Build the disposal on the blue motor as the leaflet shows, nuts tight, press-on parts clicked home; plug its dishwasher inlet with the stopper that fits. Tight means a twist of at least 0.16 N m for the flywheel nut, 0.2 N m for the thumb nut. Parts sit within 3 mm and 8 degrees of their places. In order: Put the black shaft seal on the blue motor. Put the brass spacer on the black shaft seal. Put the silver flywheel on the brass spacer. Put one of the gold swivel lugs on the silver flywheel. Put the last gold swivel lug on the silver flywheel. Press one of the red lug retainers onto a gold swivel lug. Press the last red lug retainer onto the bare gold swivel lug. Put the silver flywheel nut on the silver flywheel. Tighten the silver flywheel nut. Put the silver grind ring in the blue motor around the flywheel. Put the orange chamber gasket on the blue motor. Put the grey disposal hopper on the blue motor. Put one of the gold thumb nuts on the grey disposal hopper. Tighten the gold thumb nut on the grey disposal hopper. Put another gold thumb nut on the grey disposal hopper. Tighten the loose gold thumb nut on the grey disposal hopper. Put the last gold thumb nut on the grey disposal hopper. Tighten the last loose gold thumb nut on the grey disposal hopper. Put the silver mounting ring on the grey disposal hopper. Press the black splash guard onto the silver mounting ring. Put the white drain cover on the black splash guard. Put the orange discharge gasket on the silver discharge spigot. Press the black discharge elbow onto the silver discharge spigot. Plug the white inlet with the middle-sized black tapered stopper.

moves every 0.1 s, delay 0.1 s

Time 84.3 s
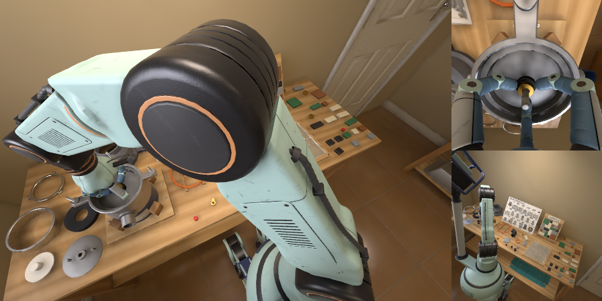C557 R419622297500600500492500400033t500475632i521511632m479512632e496524279

R500481500t500500501i500501500
R500475500
R500471500499500500500
R500472500
R500483501
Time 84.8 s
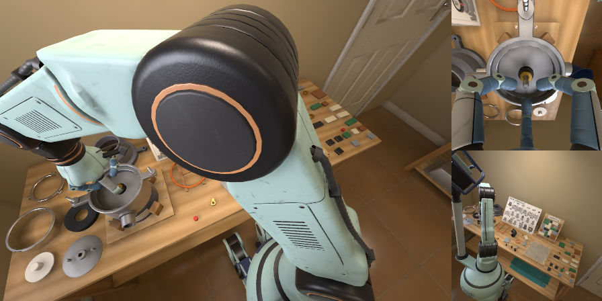C557 R419610297500600500492500400034t500475633i521512632m478512632e499522278

R500495500
hold
R500500500
R496499496500501500500t500497500i503502500m497502500
R482497479500506500500
R467496461500510500500
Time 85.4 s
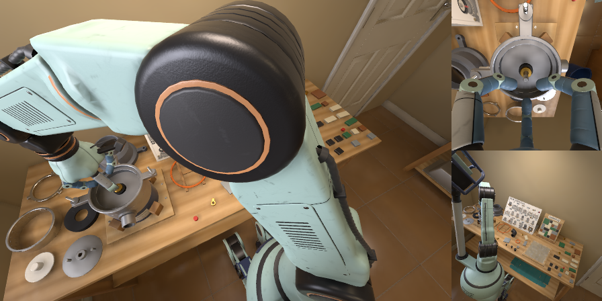C557 R418607297500600500492500400035t500474633i522513632m478513632e499521277

R460496452500512500500
R460498452500512500500
R462503454500512500500
R466513459500512500500
R474532469499513500500
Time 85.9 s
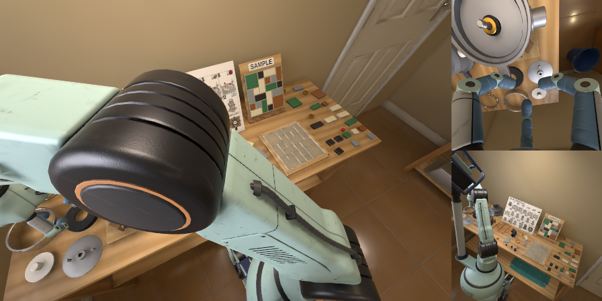C557 R399606274500600501471501404040t500472633i524514632m475514633e484530268

R481549479499513501500
R485557483500512501500
R487557485500511501500
R489557487500510501500
R492549491500508500500
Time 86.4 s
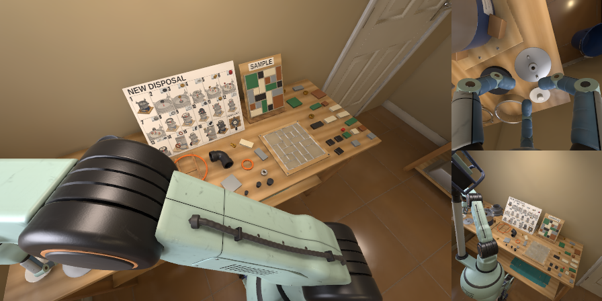C557 R388630261500600501450501413041t500472633i524514632m475514633e471544263

R496529495
R499510498
hold
hold
R500511499499501501500
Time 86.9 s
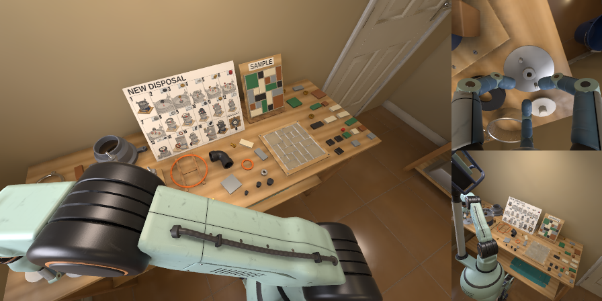C557 R386644258500600501444501417041t500472633i524514632m475514633e467551261

R501522497
R502527497
R501524498500501500500
R501519499
R500514500
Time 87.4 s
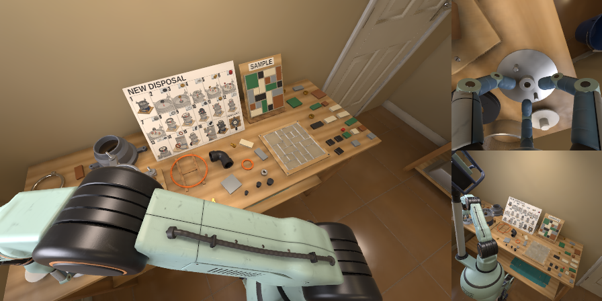C557 R386654257500600500443500418041t500472633i524514632m475514633e465555261

R500507500
hold
hold
Rt500506500i496497500m504497500
hold
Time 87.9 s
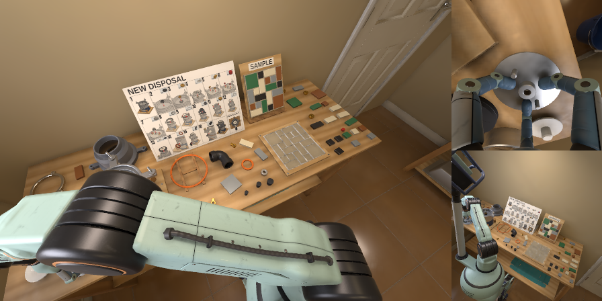C557 R386657257500600500442500418040t500472632i524514632m476514632e464556261

R500501500
Rt500503500i496498500m504498500
R500501500i496498500m504498500
Rt500502500i496498500m504498500
Rt500498500i500500501m504497500
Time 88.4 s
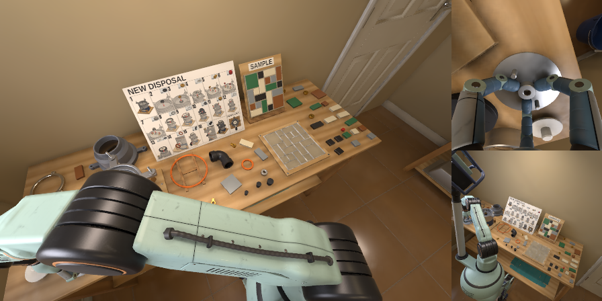C557 R387657257500600500442500418027t500479632i519511632m482511632e464556261

Ri501500500m504498500
Rt500502499i496497498m504498498
R500502500t500510495i487493491m512493491
Rt500516491i479488484m519489484
R500496500t500515490i479488483m520488483
R501489501t500513492i481489486m518490486
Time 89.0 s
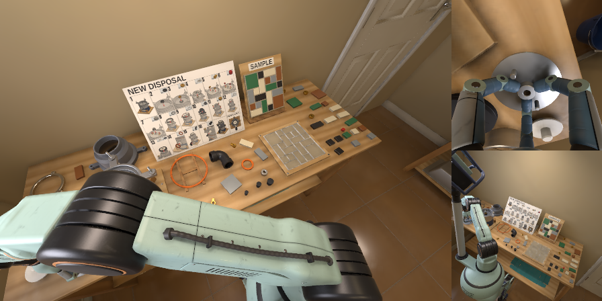C557 R387658257500600500442500418022t500480631i517510631m485509631e464557261

R506477503t500511493i484491489m515492489
R512462507t500512492i482490487m517491487
R517448510t500514491i480488485m519490485
R520442512t500515490i480488483m519489484
R521440512500499500500
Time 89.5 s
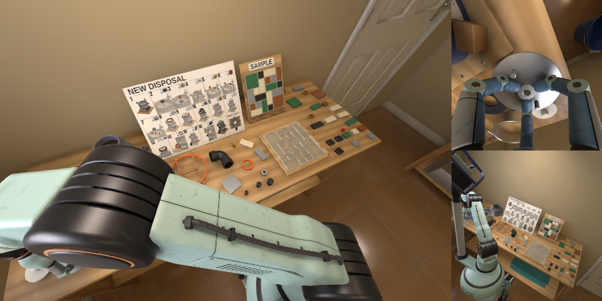C557 R392640260499600500442499418022t500480632i517510632m485509631e471545263

R521439512
R522441513
R524445515
R530457521
R539476531
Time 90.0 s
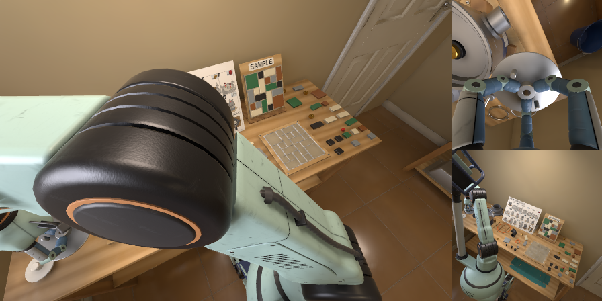C557 R405610267499600500443499418022t500480631i517510632m485509631e488527266

R540489544
R530493553
R516498553
R505506546
R500508532
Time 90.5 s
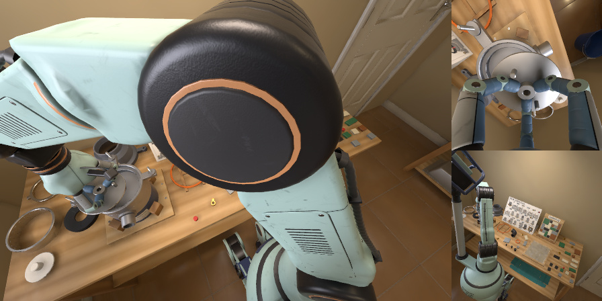C557 R420606292499600499443499418022t500480632i517510632m485509631e502519274

R499504516m519490485
hold
hold
hold
R500500500501500500500
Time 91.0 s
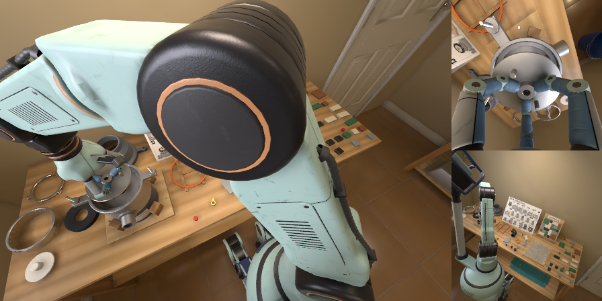C557 R420608298500600499443499418022t500480631i517510632m485509631e500521278

R500502499
R499504499
R499505499
R500505499
R500505499
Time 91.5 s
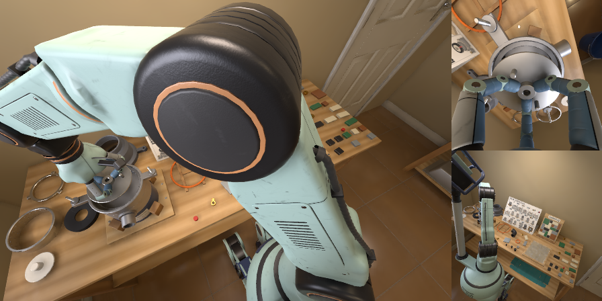C557 R419610298500600500443500418022t500480631i517510632m485509631e500521277

R500504500
R500504500
R501505500
R501505500
R500498499
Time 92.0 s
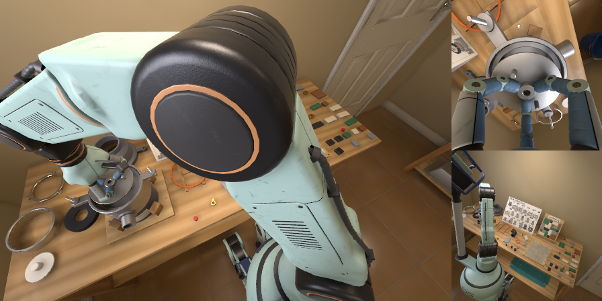C557 R419613298500600500443500418022t500480631i517510632m485509631e499522278

hold
hold
hold
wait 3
R501501499
R501503499
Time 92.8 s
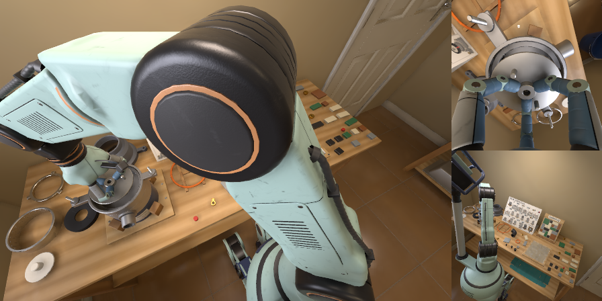C557 R419613298500600500443500418022t500480631i517510632m485509631e499522278

R501504499
R500497500i480487484m520491486
hold
hold
hold
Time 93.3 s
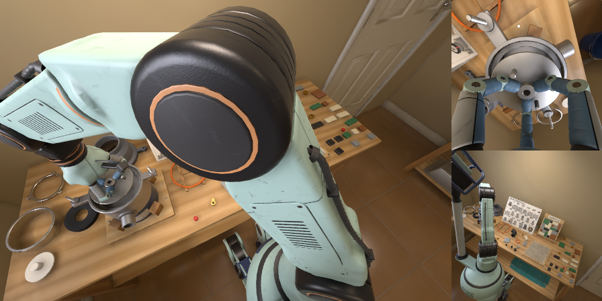C557 R419613298500600500443500418022t500480632i517510632m485509632e499522278

R501499499
hold
R501498499
R501494499
R501490499
R501488499
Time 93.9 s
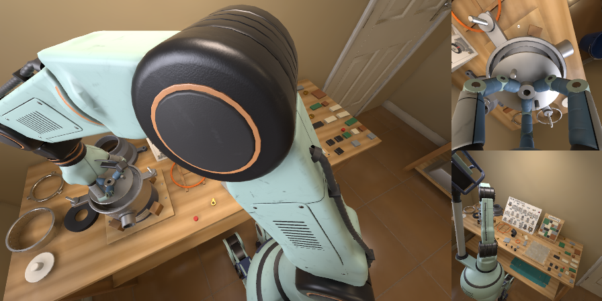C557 R419612297500600500443500418022t500480632i517510632m485509632e499522278

R500491500
hold
R500498500
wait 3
R500502501500501499500
R500504501
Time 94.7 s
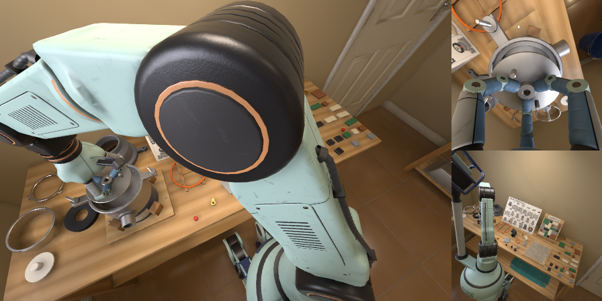C557 R419609297500600500443500418022t500480632i517510632m485509632e500521277

R500505501
R501504501
R501504500
R500505500
R500505500
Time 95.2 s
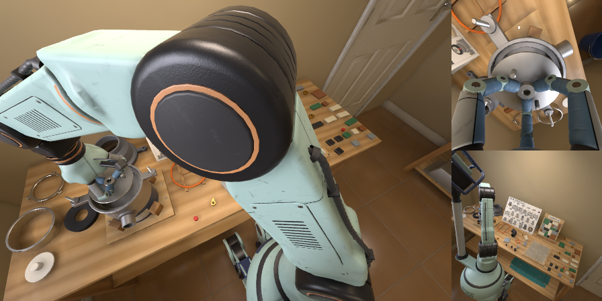C557 R419612298501600500442501418022t500480632i517510632m485509632e499522278

R500499500
hold
R501496500
hold
hold
hold
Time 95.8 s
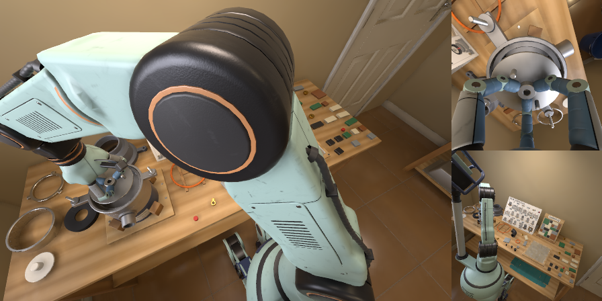C557 R419612298501600500442501418022t500480632i517510632m485509632e499522278

hold
R501500500500501500500
R501502500
R501504500
R500499500
R501496500
Rt500515489i480487482
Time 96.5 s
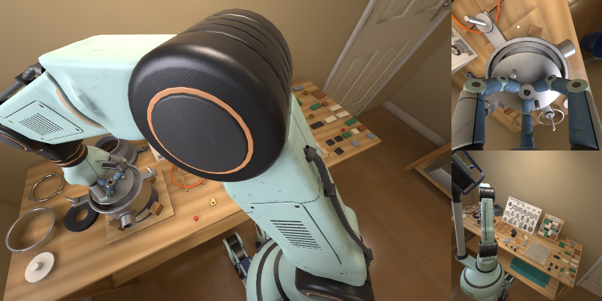C557 R419614298501600500442501419022t500480632i517510632m485509632e498522278

hold
hold
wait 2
R501495500
R501491500
R501488500
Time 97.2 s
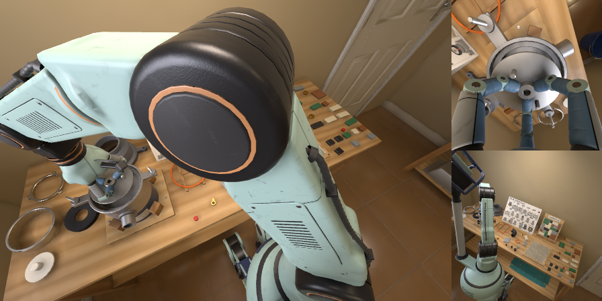C557 R419612298501600500442501419022t500480632i517510632m485509632e499522278

R500489500
hold
R500497500
hold
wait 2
R500501499
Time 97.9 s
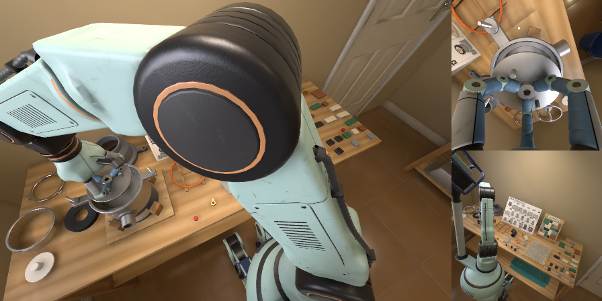C557 R419609298501600500442501419022t500480632i517510632m486509632e499521277

R500503499
R500504500500501501500
R500504500i479487482m518490486
R500504500
R500505500
